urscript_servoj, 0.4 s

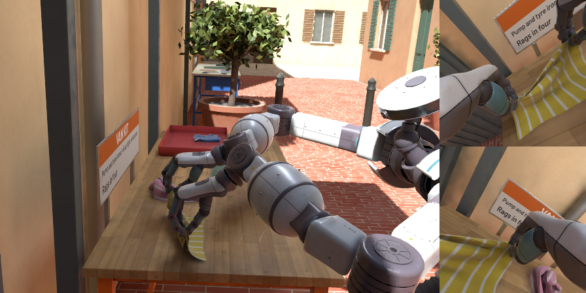R joints 133 38 -95 109 30 -72 84, 883 -58 952, 46 -1 -89, 89 0 46, 0, tips 22 51 151, 29 70 154, 6 70 153. L joints 118 50 -72 113 48 -79 61, 822 174 929, 17 1 -98, -98 1 -17, 0, tips 22 -52 151, 30 -70 154, 6 -68 153. Torso joints 266. Base. Camera 758 1289 1459, -1 -97 -26, -100 0 4
servoj([2.3230, 0.6715, -1.6563, 1.9059, 0.5305, -1.2523, 1.4602]) # right
rq_move(255) # right
set_thumb([0.022, 0.051, 0.151]) # right
set_index([0.029, 0.070, 0.154]) # right
set_middle([0.006, 0.070, 0.153]) # right
servoj([2.0646, 0.8751, -1.2620, 1.9666, 0.8385, -1.3772, 1.0578]) # left
rq_move(255) # left
set_thumb([0.022, -0.052, 0.151]) # left
set_index([0.030, -0.070, 0.154]) # left
set_middle([0.006, -0.068, 0.153]) # left
set_torso([0.266])
set_base([0.000, 0.000, 0.0000])

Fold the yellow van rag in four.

servoj([2.2824, 0.6471, -1.6846, 1.8292, 0.4488, -1.1856, 1.4874]) # right
set_thumb([0.023, 0.063, 0.147]) # right
set_index([0.030, 0.060, 0.150]) # right
set_middle([0.006, 0.068, 0.152]) # right
servoj([2.0609, 0.8518, -1.2704, 1.9129, 0.8508, -1.3643, 1.0314]) # left
set_thumb([0.023, -0.063, 0.147]) # left
set_index([0.030, -0.061, 0.151]) # left
set_middle([0.007, -0.067, 0.152]) # left
set_base([0.000, 0.000, 0.0001])
